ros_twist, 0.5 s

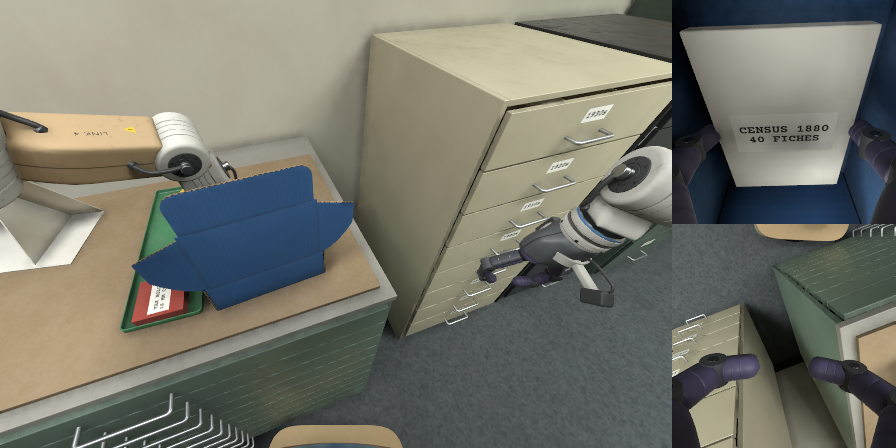R 344 -284 153, 12 21 -97, 0 98 21, 34, tips 0 -26 130, 0 25 131. L 483 165 59, 9 -22 -97, 92 40 0, 101, tips 0 59 146, 0 -58 147. Base. Head 0 46. Camera 98 -1 552, 69 0 -72, 0 -100 0

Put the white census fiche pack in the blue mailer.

right_twist: {linear: {x: 0.000, y: 0.000, z: 0.000}, angular: {x: 0.00, y: 0.00, z: 0.00}}
right_gripper: {position: 0.035}
right_thumb: {thumb_x: 0.000, thumb_y: 0.000, thumb_z: 0.000}
right_index: {index_x: 0.000, index_y: 0.000, index_z: 0.000}
left_twist: {linear: {x: 0.000, y: -0.001, z: -0.048}, angular: {x: 0.00, y: 0.00, z: 0.00}}
left_gripper: {position: 0.102}
left_thumb: {thumb_x: 0.000, thumb_y: 0.049, thumb_z: 0.000}
left_index: {index_x: 0.000, index_y: -0.071, index_z: 0.002}
cmd_vel: {linear: {x: 0.000, y: 0.000}, angular: {z: 0.000}}
head: {pan: 0.00, tilt: 0.00}
